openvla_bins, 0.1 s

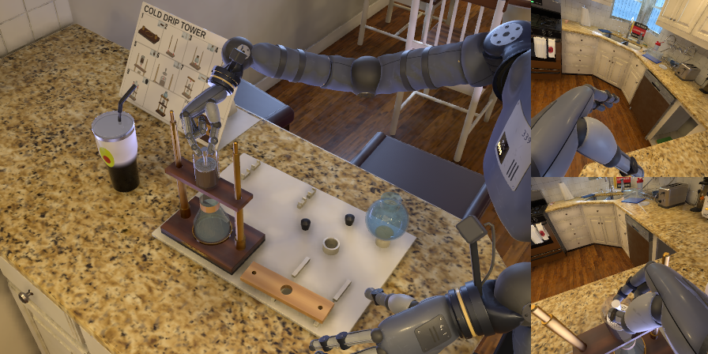R -128 -59 1259, 15 99 -1, -97 15 -19, 1, tips 16 36 124, 16 59 126, 6 45 64, -10 42 56, -22 41 51. L 107 187 779, -63 8 78, 66 -48 58, 96, tips 15 12 123, 21 -106 124, 4 -106 125, -13 -107 122, -28 -104 102. Base. Camera 1110, 0 -73 -69

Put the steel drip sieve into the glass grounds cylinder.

128 128 128 128 128 128 12 128 127 128 128 129 128 128 128 128 128 128 128 128 128 128 128 128 128 128 128 128 255 128 128 128 128 128 128 128 128 128 128 128 128 128 128 128 128 128 128
